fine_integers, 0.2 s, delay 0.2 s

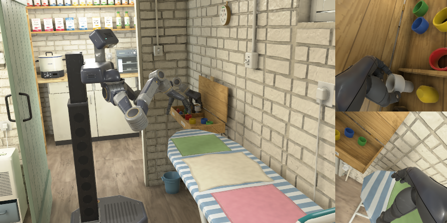R 423 -265 177, 0 0 -100, 100 0 0, 96, tips 15 -12 123, 21 106 124, 4 106 125, -13 107 122, -28 104 102. L 700 211 64, 34 14 -93, -67 73 -13, 26, tips 15 -18 124, 15 -74 125, 6 -45 62, -10 -42 56, -22 -42 51. Base. Camera -19 -1925 651, 22 94 -26, 97 -23 -3
42334,-26477,17733,-22206,-22198,20,9600,1494,-1204,12306,2112,10565,12424,394,10633,12532,-1255,10668,12163,-2815,10436,10223,70042,21096,6413,-10256,25669,94,2632,1538,-1823,12408,1511,-7418,12526,647,-4491,6249,-1046,-4232,5598,-2186,-4168,5094,0,0,0

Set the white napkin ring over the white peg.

42327,-26484,17733,-22208,-22200,11,9600,1492,-1200,12307,2112,10562,12425,393,10631,12533,-1256,10666,12164,-2815,10434,10224,70032,21049,5331,-10261,25667,94,1093,1545,-2976,12227,1634,-6253,12336,648,-4493,6240,-1067,-4252,5558,-2142,-4173,5109,4,6,-1
